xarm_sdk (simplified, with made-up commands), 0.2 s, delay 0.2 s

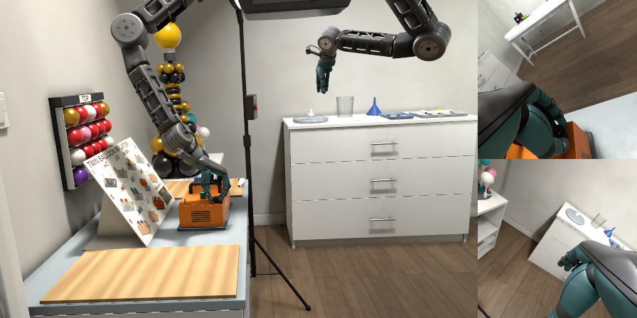R 370 -139 394, 0 0 -100, 100 -1 0, 96, tips 15 -12 123, 21 106 124, 4 106 125, -13 107 122. L -116 263 105, -1 1 -100, -34 94 1, 16, tips 16 -29 124, 25 -58 125, 6 -61 125, -10 -42 56. Base. Camera -1239 100 476, 97 7 -22, 6 -100 -6
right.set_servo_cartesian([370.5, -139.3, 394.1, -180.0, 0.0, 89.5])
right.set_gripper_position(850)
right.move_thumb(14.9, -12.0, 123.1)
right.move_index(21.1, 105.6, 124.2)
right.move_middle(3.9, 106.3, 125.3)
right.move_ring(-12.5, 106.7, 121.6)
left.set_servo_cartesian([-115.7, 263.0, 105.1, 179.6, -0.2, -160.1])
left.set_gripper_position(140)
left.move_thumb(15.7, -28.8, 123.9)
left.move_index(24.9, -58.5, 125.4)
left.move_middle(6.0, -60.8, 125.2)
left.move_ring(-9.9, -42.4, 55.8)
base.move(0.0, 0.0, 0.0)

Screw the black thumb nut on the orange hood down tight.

right.set_servo_cartesian([370.3, -139.0, 394.0, -180.0, 0.0, 89.5])
left.set_servo_cartesian([-115.0, 263.5, 106.1, 179.6, -0.3, -159.8])
left.set_gripper_position(229)
left.move_thumb(15.6, -22.5, 124.0)
left.move_index(24.7, -64.6, 125.6)
left.move_middle(6.0, -66.5, 125.2)
left.move_ring(-9.9, -41.6, 55.8)
base.move(-0.2, 0.0, 0.0)
